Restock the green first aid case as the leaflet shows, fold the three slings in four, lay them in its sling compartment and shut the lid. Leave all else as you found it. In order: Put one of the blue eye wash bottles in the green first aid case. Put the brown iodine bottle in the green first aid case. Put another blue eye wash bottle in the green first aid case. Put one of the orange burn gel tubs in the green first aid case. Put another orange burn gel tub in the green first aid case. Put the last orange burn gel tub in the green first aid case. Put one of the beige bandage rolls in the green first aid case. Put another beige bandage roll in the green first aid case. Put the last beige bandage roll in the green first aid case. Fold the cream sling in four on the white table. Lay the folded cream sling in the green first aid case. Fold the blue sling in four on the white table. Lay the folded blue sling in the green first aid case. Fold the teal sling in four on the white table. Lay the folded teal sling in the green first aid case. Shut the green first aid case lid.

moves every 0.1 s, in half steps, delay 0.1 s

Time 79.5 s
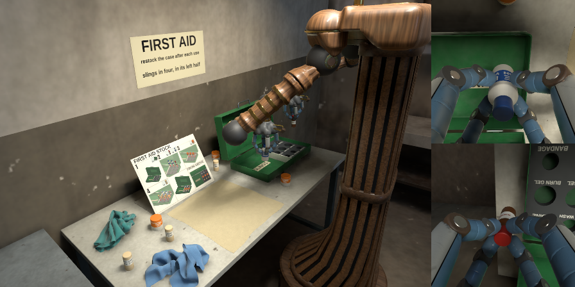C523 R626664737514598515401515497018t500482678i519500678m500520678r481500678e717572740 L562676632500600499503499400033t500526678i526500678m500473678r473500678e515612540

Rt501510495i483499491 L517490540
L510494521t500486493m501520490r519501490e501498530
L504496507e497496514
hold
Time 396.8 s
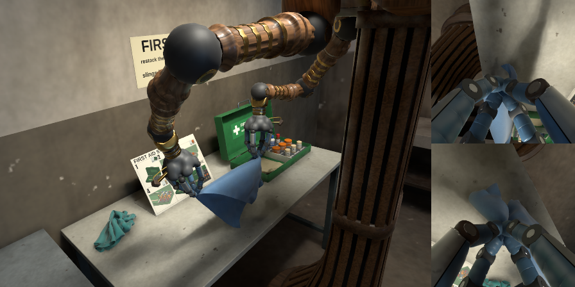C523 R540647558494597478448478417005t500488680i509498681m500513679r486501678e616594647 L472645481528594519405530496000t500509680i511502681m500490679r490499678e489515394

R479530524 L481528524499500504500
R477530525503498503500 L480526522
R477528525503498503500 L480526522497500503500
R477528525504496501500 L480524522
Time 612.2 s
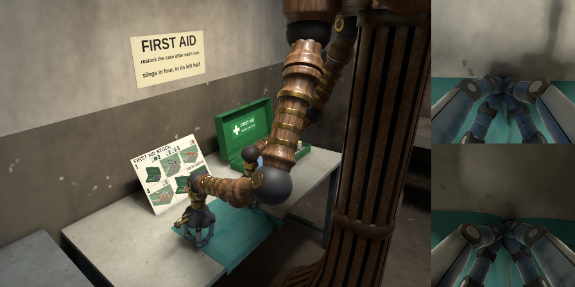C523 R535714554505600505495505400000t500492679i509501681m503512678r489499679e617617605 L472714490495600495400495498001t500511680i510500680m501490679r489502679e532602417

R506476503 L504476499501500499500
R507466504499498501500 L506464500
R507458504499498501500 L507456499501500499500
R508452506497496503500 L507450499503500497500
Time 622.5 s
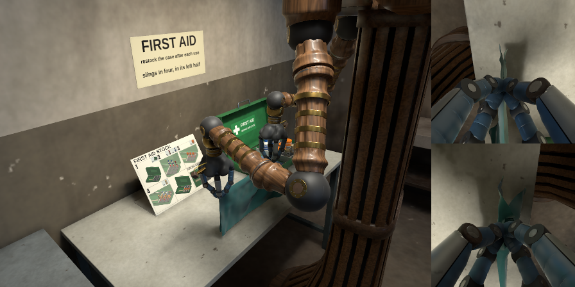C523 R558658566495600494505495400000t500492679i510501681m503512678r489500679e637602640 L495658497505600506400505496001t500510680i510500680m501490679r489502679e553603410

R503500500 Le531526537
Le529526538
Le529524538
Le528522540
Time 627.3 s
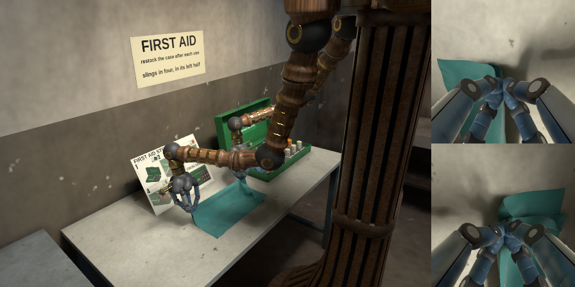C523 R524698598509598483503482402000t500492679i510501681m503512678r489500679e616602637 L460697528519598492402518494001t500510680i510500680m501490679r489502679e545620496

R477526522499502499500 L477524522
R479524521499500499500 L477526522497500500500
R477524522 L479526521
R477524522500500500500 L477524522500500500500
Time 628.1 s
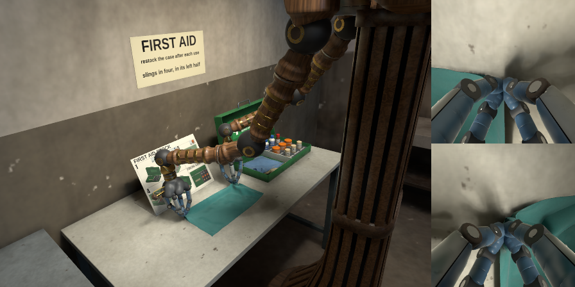C523 R514709607512597479503479402000t500492679i510501681m503512678r489500679e601599633 L450709538522597490402521494001t500510680i510500680m501490679r489502679e529612509

R499502501
hold
R503498500 L503500497
hold
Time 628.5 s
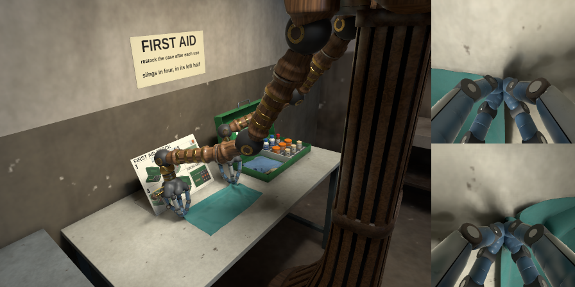C523 R513711608511597479503479402000t500492679i510501681m503512678r489500679e600599633 L449710539521597489402521494001t500510680i510500679m501490679r489502679e528611510

hold
hold
R501498499
R500498497 L500498497
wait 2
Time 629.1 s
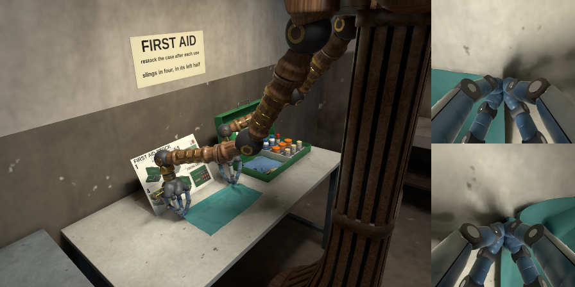C523 R513711608511597479503479402000t500492679i510501681m503512678r489500679e600599633 L449710539521597489402521494001t500510680i510500679m501490679r489502679e527611510

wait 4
Rt500523484i466499474m497469477r532500477 Lt500476483i467500475m499532476r532498476
Rt500505494i483499485m497484487r516500487 Lt500491491i483500486m499515487r515498487
Rt500483498i515499498m497516500r483501500 Lt500516498i514500497m499484500r482498501
Rt500471500i533499499m497535504r464501504 Lt500527499i531500500m499464503r470498500
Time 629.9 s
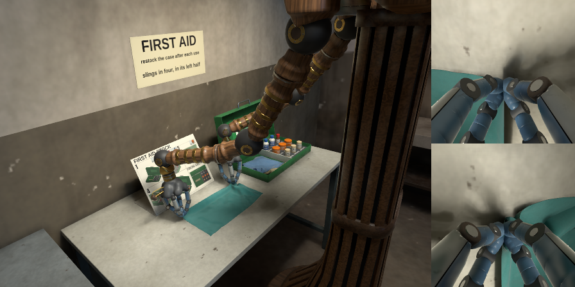C523 R512711608511597479503479402001t500492679i510501680m503512678r489499678e600599632 L448710539521597489402521494001t500511679i510500679m501490679r489502678e527611510

Rt500470502i532500501m498533502r467501502 Lt500531503i531500502m499469502
Rt500479501i525500501m500523501 Lt500522502i527500503m500476501r476499501
Rt500489500m500508499r493500498 Li513500501m500491499r488500501
Rm500502500r498500500 Lt500504499r494500500
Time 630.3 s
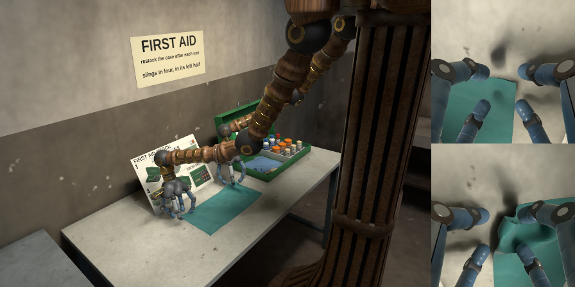C523 R512711608511597479503479402062t500461679i540500679m500543679r457500679e600599632 L448710539521597489402521494062t500541679i539500678m500459679r461500678e527611510

Lr499500500
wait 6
R504496499 L501494499
R503492500 L501490499
R503484500 L501486499
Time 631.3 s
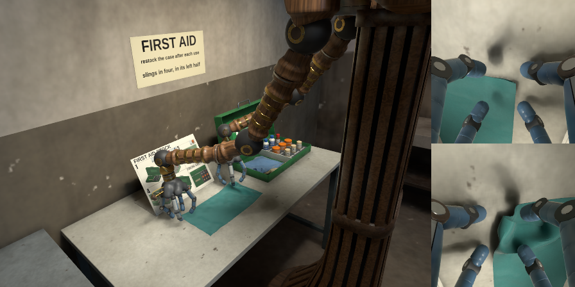C523 R513710608511597479503479402070t500456679i545500679m500545679r455500679e600599633 L448710539521597489402521494070t500545678i545500679m500455679r455500679e527611510

R503478500 L501480499
R506476500 L501476499501500501500
R504474499501498501500 L501474496
R504474499504496501500 L504474493501498504500
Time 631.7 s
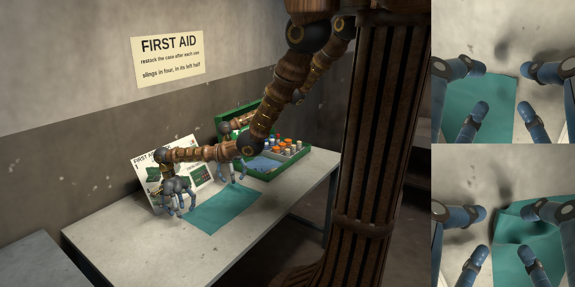C523 R513706609511597480503479402070t500456679i545500679m500545679r455500679e602599634 L448706538521597490402520494070t500545678i545500679m500455679r455500679e529612509

R504476496506496503500 L507474493503496506500
R504478493506496503500 L509478492503496506500
R504478493506496503500 L509480494501496507500
R503480494507496504500 L509482494501496507500
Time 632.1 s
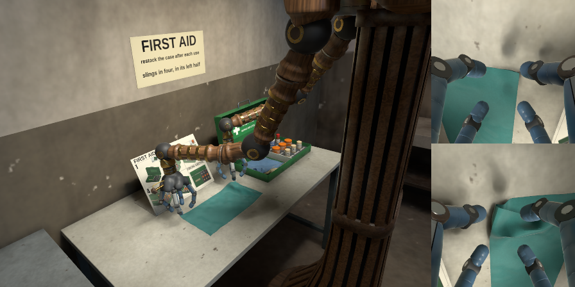C523 R513701608509598484506483402070t500456679i545500679m500545679r455500679e605598636 L449701537517598492402516492070t500545678i545500679m500455679r455500679e534615506

R504482496507496504500 L509480494501496507500
R503480494506494503500 L509480494503496506500
R503480494506494503500 L507482493504496507500
R503480494508496503500 L507482493503496509500
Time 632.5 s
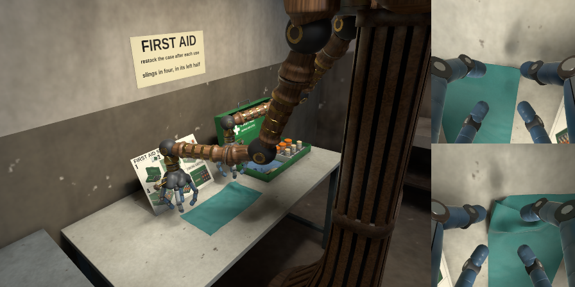C523 R514698607507599488509488401070t500456679i545500679m500545679r455500679e607598638 L450697537512599493401511490070t500545678i545500679m500455679r455500679e539617502

R504482496508496503500 L509482494501496507500
R504484493506496503500 L509482494503496506500
R503486494503496503500 L509486494501498504500
R503490497503498503500 L506490497501498504500
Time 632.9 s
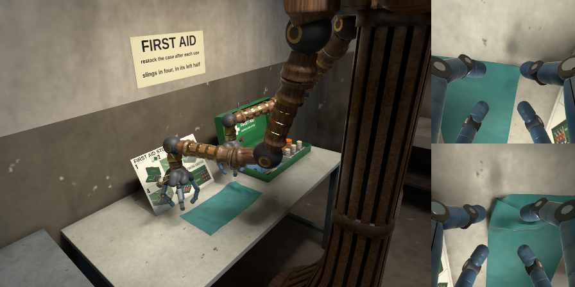C523 R514693607504600494513494401070t500456679i545500679m500545679r455500679e608597639 L451693535506600496401505486070t500545678i545500679m500455679r455500679e544620498

R501494499503498500500 L501494499
R501496499 L501496499
R501498499500500500500 L501498499
hold
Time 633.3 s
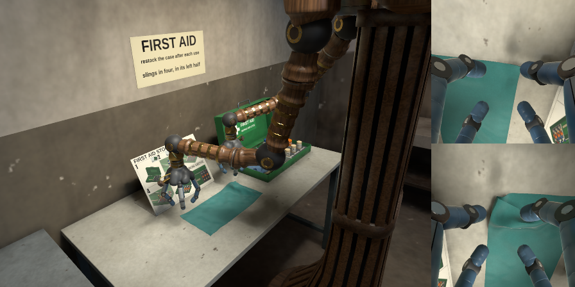C523 R514692606504600496515496401070t500456679i545500679m500545679r455500679e608597640 L452691535504600496401503485070t500545678i545500679m500455679r455500679e545620496

hold
R501498499500498500500t500497500i502500500m500502500r498500500 L507498499500498500500t500504500i504500500m500496500r496500500
R499500496500494500500 L511498497500494500500t500507500i507500500m500493500r492500500
R493500493501490501500m500502500r498500500 L517500497500490500500i507500500r493500500
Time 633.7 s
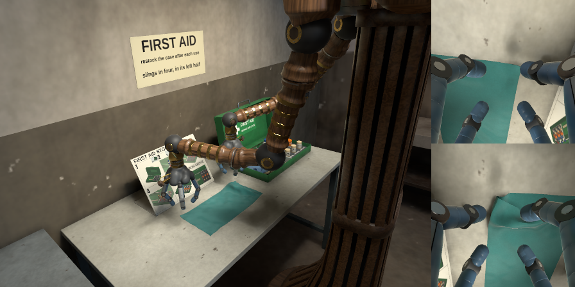C523 R514692606504600496515495401070t500455679i545500679m500545679r455500679e608597640 L452692535504600496401503485072t500546678i545500679m500454679r455500679e546620496

R490500490501484501500i501500500e479488507 L523500497501484501500
R489500489501480501500 L530502496501480501500
R487500490500480503500 L534502495500478500500
R487500487499478501500 L534502495500478500500
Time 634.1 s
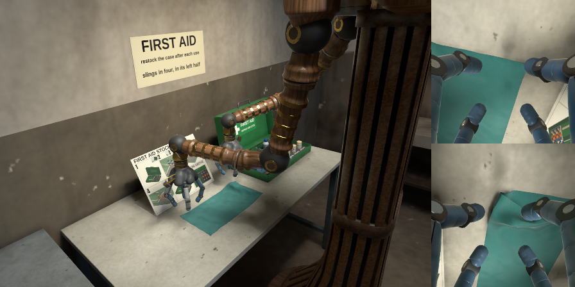C523 R512692605503600497527497404075t500453679i547500679m500547679r453500679e604595641 L457692535503600497404502473084t500552679i552500679m500448679r448500679e549622492

R486500489500478500500 L534502495501478501500
R485500487501478501500 L535502496501478501500
R486500489500478503500 L534502495500478500500
R487500487500478503500 L535502496500478500500
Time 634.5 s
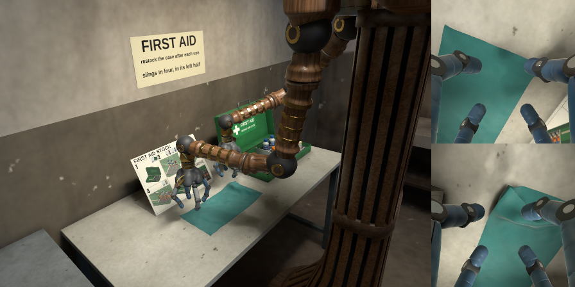C523 R508693602503600498543497410075t500453679i547500679m500547679r453500679e599593641 L464692534503600498410501457084t500552679i552500679m500448679r448500679e554623485

R486500489500478503500 L535502496501478501500
R486500489500478503500 L534502495501478501500
R486500489501478501500 L537502495500478500500
R487500487501478501500 L535502496500478500500
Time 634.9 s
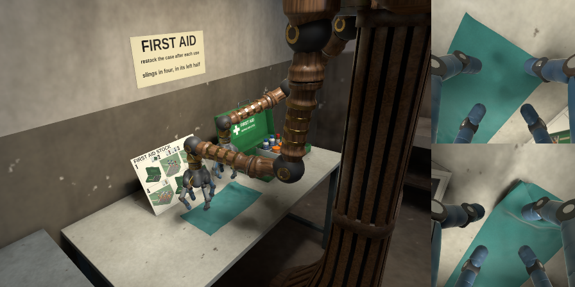C523 R505693600502600498556497417075t500453679i547500679m500547679r453500679e595591640 L471693533502600498417500444084t500552679i552500679m500448679r448500679e559624478

R486500489500478503500 L534504495500478500500
R486500489500478503500 L534502495503478500500
R486500489500478503500 L535502496503478500500
R486500489501478501500 L535502496500478500500
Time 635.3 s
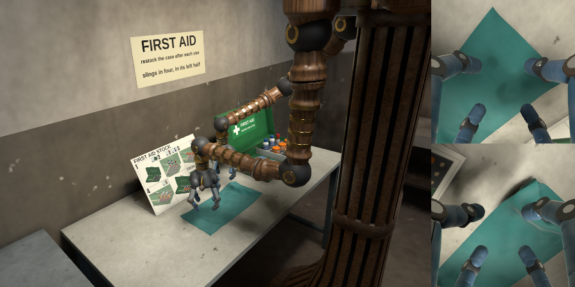C523 R501694597501600499571498430075t500453679i547500679m500547679r453500679e590589639 L479694533501600499430500428084t500552679i552500679m500448679r448500679e563624471

R487502487501478501500 L534502497500478500500e507498473
R487504487499478501500 L535502496500478500500
R485504487499478501500 L537502497500478500500
R482504487501478501500 L535504499500478500500
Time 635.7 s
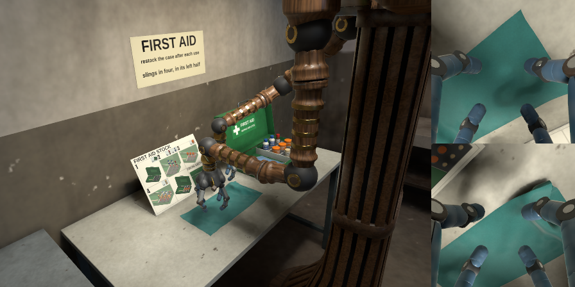C523 R498695594501600499582499443075t500453679i547500679m500547679r453500679e585587638 L487695532501600499444500417084t500552679i552500679m500448679r448500679e566624464

R480504483503478503500 L537504503500478500500
R480506483501478501500 L537506506500478500500
R480508483501478501500 L538508510500478500500
R479510481501478501500 L541508513499478499500
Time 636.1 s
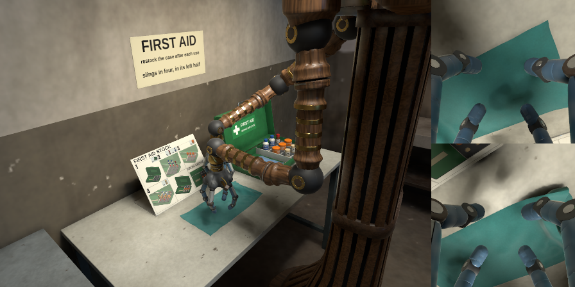C523 R493696591500600500591500459075t500453679i547500679m500547679r453500679e579585634 L495696533500600499459499409084t500552679i552500679m500448679r448500679e568623460

R478510480501478501500 L541508516499478499500
R479508481501478504500 L541510519499478499500
R479508481501478504500 L541510519499478499500
R479510481501478501500 L542510517499478499500
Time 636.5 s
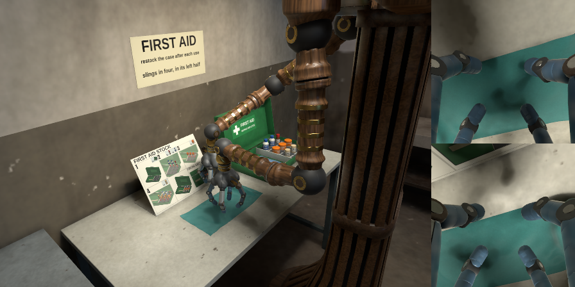C523 R488699587499600501597501475075t500453679i547500679m500547679r453500679e573584629 L503698537501600498476498403084t500552679i552500679m500448679r448500679e570623458

R479508481501478501500 L541510516499478499500
R477508483503478503500e470490476 L541510516500478497500
R479508484503480503500e470490473 L541510516500478497500
R483508483501482501500 L537508514499480499500
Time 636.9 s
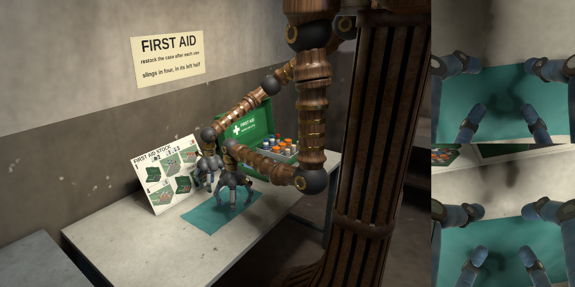C523 R483701583498600502599502490075t500453679i547500679m500547679r453500679e566582624 L511700540502600497491497400084t500552679i552500679m500448679r448500679e571623458

R486506486501484501500 L531506514499484499500
R490504490500488503500 L521504510499488499500
R494502494500492503500 L514502506
L508500503500498500500
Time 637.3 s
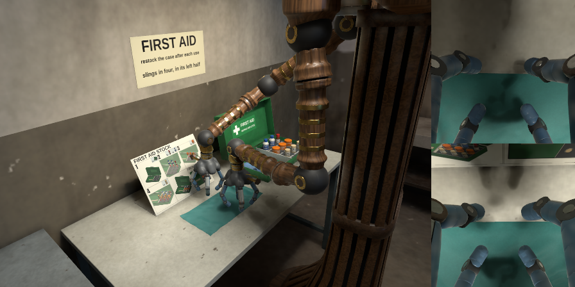C523 R479703580497600503600503505075t500453679i547500679m500547679r453500679e562582619 L518703544504600496507496400084t500552679i552500679m500448679r448500679e572623458

hold
hold
R503502500 L501504499
R501508501 L504510499
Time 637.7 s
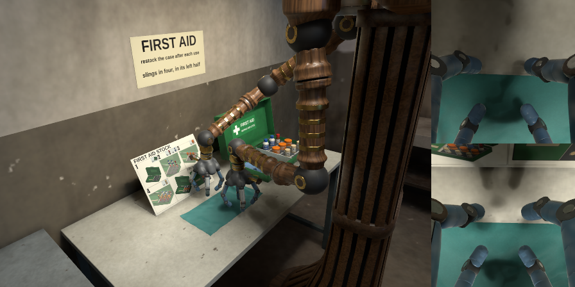C523 R478703579496600503600504506075t500453679i547500679m500547679r453500679e562582618 L519703544504600496508496400084t500552679i552500679m500448679r448500679e572623458

R501518501 L506518497
R500526503 L507526496
R499530501500500500500 L509530494
R499528501 L507528496
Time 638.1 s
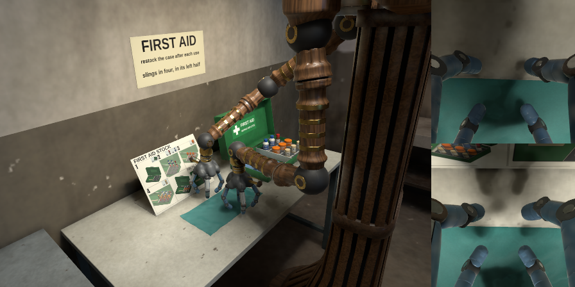C523 R478707580496600503600503506075t500453679i547500679m500547679r453500679e562583615 L520707543504600496508496400084t500552679i552500679m500448679r448500679e572623458

R500520503 L506522497
R501512501 L504512499
hold
L503500500
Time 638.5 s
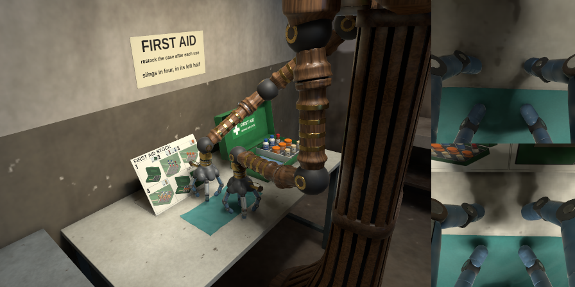C523 R477713580497600503600503506075t500453679i547500679m500547679r453500679e561585610 L521712543504600496508496400084t500552679i552500679m500448679r448500679e572623458

hold
hold
hold
R503500500 L501500499
R503502500 L501504499
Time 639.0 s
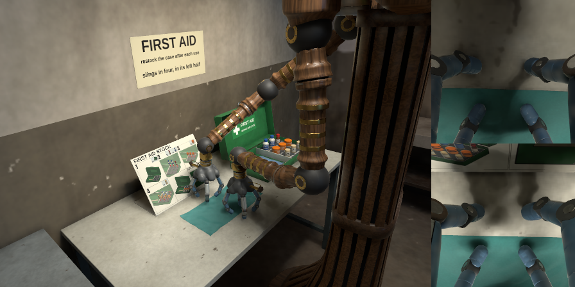C523 R477713580496600503600503506075t500453679i547500679m500547679r453500679e561585610 L521712543504600496507496400084t500552679i552500679m500448679r448500679e572623458

R503502500 L503506500
L503506500
R503500500 L503506500
R503502500 L503506500m500499500
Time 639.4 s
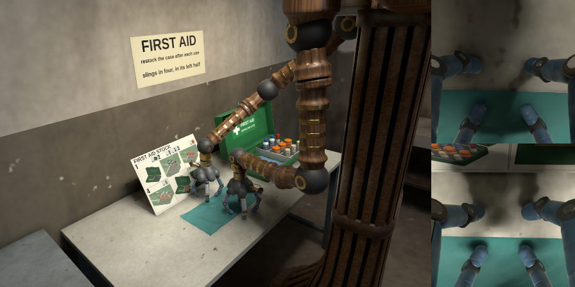C523 R477713580496600503600503506075t500453679i547500679m500547679r453500679e561585610 L521714543504600497507496400083t500552679i552500679m500449679r448500679e572623458

L503506497
R503502500
R503504500 L503506497499500499500
Rr499500500 Lm500498501r499499501
hold
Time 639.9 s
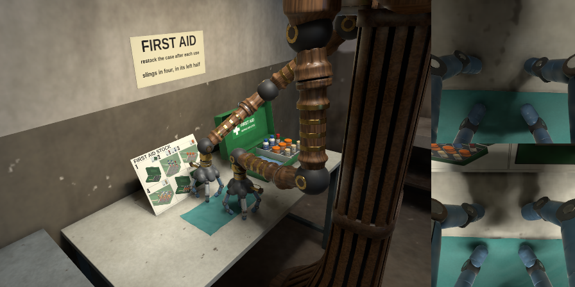C523 R477714580497600503600503506075t500453679i547500679m500547678r453500679e561585609 L521714543503600497508497400084t500552679i552500679m500449678r448500678e572623458

hold
Rm500501501
Rt500504500i496500500m500497501r503500501 Lt500497501i496500500m500503501r503500501
R504502499t500505500i495500500m500496500r504500500 L503504500t500496501i495500500m500504501r504500501
R506502497t500505500m500496500 L500504500t500495500i495500500m500504500r505500500
R506504497t500505500i495500500m500495500r505500500 L499506501t500494500i495500500m499506500r506499500
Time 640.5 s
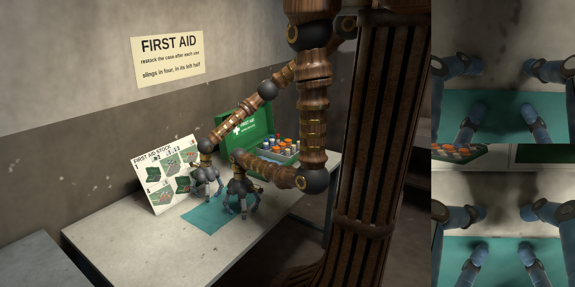C523 R478714580497600503600503506068t500457679i544500679m501544679r456499679e561585609 L521714543503600497508497400078t500549679i549500679m501451679r451501679e572623458

R506502497t500505500i495500500 Lt500494500i495500500m499505500r505499500
R506502497500500500500t500505500i495500500m499496500 L500504500t500495500i495500500m499505500r505499500
R506502497t500505500i495500500m499496500r504501500 L500504500t500494500i495500500m499505500r505499500
R506502497t500505500i495500500m499496500r504501500 L500504500t500494500i495500500m499505500r505499500
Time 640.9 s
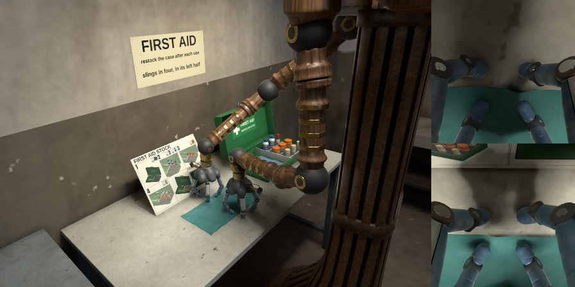C523 R478714579497600503600503506058t500462679i539500679m501540678r459499678e561586610 L520714544503600497508497400067t500543679i544500679m501455679r455501679e572623459

R507502496500500500500t500505500i495500500m499496501 L501504501500500500500t500494500i495500500m499504500r504499500
Rt500505500i495500500m499497501r503501501 L500504503t500494500i495500500m499504501r504499501
R506502497500500500500t500505500i495500500m499496501r503501501 Lt500494500i495500500m499504501r504499501
R506502497t500505500i495500500m499496500r504501500 L499504501500500500500t500494500i495500500m499504501r504499501
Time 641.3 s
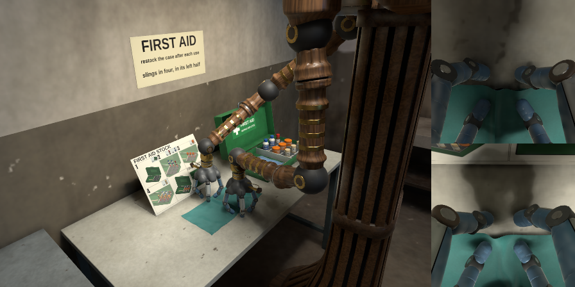C523 R479714579497600502600502506046t500469679i532500679m501535679r464499679e561586610 L519714544503600497508497400054t500534679i538500679m501461679r461501679e572623459

R507502496500500500500t500505500i495500500m499495500r505501500 L499504501t500494500i495500500m499505500r505499500
R506502497499500499500t500505500i495500500m499495500r504501500 L499504501t500494500i494500500m499506500r505499500
R507502499t500505500i495500500r504501500 L499504501500500500500t500494500i494500500m499506500r505499500
R507500499t500505500i495500500m499496500r504501500 L500504503t500494500i494500500m499505500r505499500
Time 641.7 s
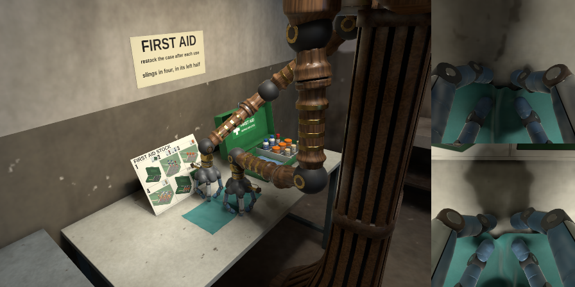C523 R480714578498600501600502506035t500475679i527500679m501529679r469499678e561586610 L518714545503600498508498400041t500527679i531500679m501466679r466501679e571623460

R506500497499500499500t500505500i495500500m499496500r504501500 L500504503500500500500t500494500i494500500m498505500r505499500
R506500497t500505500i495500500m499496501r504501501 L500502503501500501500t500494500i494500500m498505500r505499500
R506500497499500499500t500505500i494500500m499496501r504501501 L499502501t500494499i494500499m498505500r504499500
R507500499499500499500t500505500i494500500m499496500r504501500 Lt500494499i494500499m499505500r504499500
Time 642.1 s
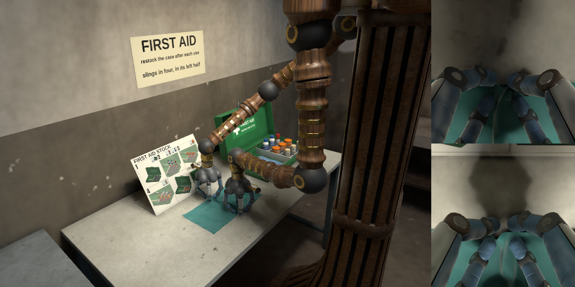C523 R480714577499600500600501506024t500481679i521500679m501525679r473499679e562586610 L518714545502600499508499400027t500519679i525500679m501472679r472501679e571623460

R507502499499500499500t500505500i494500500m499495500r506501500 L500502503501500501500t500494500i494500500m499505500r504499500
R506502497499500499500t500505500i494500500m499495500r506501500 L500504503t500495500m499505500r504499500
R506500497499500499500t500505500i494500500m499495500 L499504501t500495500i495500500m499505500r505499500
R506502497499500499500t500505500i494500500m499495500r506501500 L499504501500500503500t500494500i494500500m499505500
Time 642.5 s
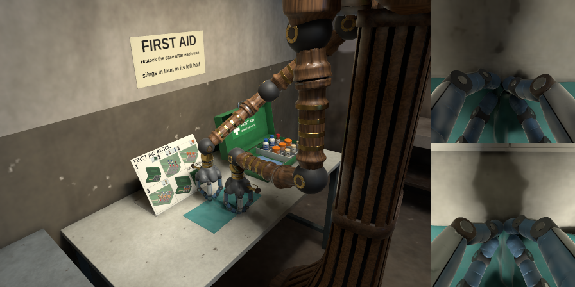C523 R481714577501600499600499506014t500487679i515500680m501520679r478499679e562586610 L517714546501600500508500400017t500513679i519500679m501476679r476501679e571623460

R506502497497500497500t500505500i493500499m500494500r506500500 L499504501t500495500i493499499m499506500r505499500
Rt500506500i493500500m500494500r506500500 L499506501501500501500t500494499i493499499m499501499r505499500
R506506497499500499500t500508499i491500500m500494499r507500499 L497506503501500501500t500493500i493499499m499500499r505499500
R506506497t500508499i491500499m500493499r508500499 L499504501500500503500i493498499r505499500
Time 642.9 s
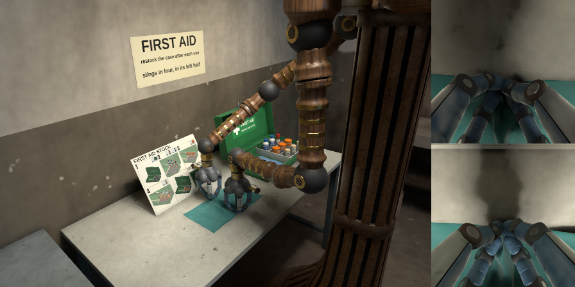C523 R481714576502600498600498506005t500490681i511500681m500515680r484500680e562586609 L516714547500600501508501400008t500507680i514502680m501480679r481501679e571623460

Ri491499498m500492499r508500499 L499504501501500504500i493499499r506500500
R507508499m500492499r508500498 L499506504i490499500r507500499
R506506500m500493499r511501499 Li489499499r508500498
Rt500509496m499496497r511501499 L499508501501500501500i488498498r504500498
